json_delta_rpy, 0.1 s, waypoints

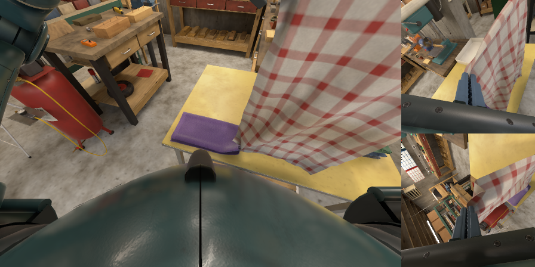R 263 -408 1341, 81 34 -48, -53 5 -85, 2. L 376 -131 1296, 46 -77 -45, -79 -12 -60, 3. Base. Head 0 54. Camera 102 0 1325, 58 0 -81, 0 -100 0

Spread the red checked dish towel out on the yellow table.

{"right": {"position": {"x": -18.0, "y": -0.1, "z": 4.0}, "rotation": {"roll": 0.2, "pitch": 0.0, "yaw": 0.3}, "grip": 0.00}, "left": {"position": {"x": -14.9, "y": 3.2, "z": 1.8}, "rotation": {"roll": -1.5, "pitch": 1.0, "yaw": 0.0}}, "base": {"forward": -0.5, "left": -0.1, "turn_left": 0.0}, "head": {"pan": 0.0, "tilt": -0.8}}
